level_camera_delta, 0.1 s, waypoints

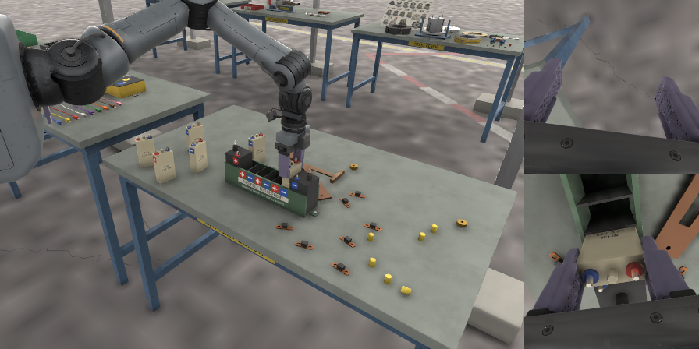R 84 540 922, -1 100 0, 63 0 78, 58. L -768 512 1176, 0 100 0, -91 0 -40, 94. Base. Camera 660, 0 52 85, 100 -1 0

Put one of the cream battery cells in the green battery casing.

R500523500500500500490 L500499500 B500500500
